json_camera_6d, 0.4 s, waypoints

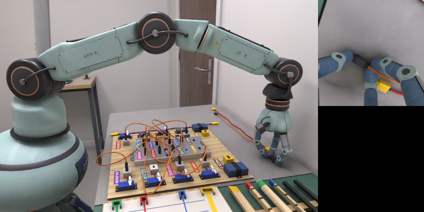R 338 147 639, 4 95 31, -18 -30 94, 18, tips 0 -37 146, 8 4 147, -4 2 147. Base. Camera 367, -4 -95 -31
{"arm": {"position": [0.338, 0.147, 0.639], "rotation": [-0.983, 0.090, -0.158, -0.179, -0.301, 0.937], "gripper": 0.018, "thumb": [0.000, -0.037, 0.146], "index": [0.008, 0.004, 0.147], "middle": [-0.004, 0.002, 0.147]}, "base": [0.000, 0.000, 0.000]}

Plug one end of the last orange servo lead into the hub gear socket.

{"arm": {"position": [0.338, 0.148, 0.639], "rotation": [-0.983, 0.090, -0.159, -0.179, -0.301, 0.937], "gripper": 0.019, "thumb": [0.000, -0.036, 0.147], "index": [0.006, 0.004, 0.146], "middle": [-0.007, 0.004, 0.147]}, "base": [0.000, 0.000, 0.000]}
